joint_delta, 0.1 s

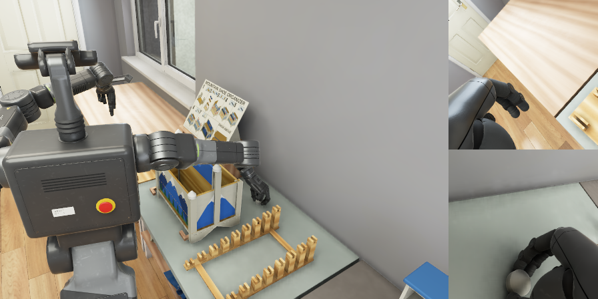R joints 40 70 -74 60 60 -78 135, 272 -683 794, 0 0 -100, -70 -71 0, 26, tips 15 26 124, 23 67 125, 6 67 125, -10 41 57, -22 41 52. L joints 97 0 -81 63 57 -83 61, 599 -66 1173, 3 1 -100, -100 0 -3, 60, tips 15 -9 124, 24 -84 125, 6 -84 125, -10 -40 66, -21 -39 59. Torso joints 384. Base. Camera -794 -158 1719, 83 -27 -49, -28 -96 4

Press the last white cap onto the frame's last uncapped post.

R505520505530501485504485t501506499i499497499m500496499r499501499l500500500 L500501500501500500500499t500500500i500500500m500499500r500500500l500500500 B500500500
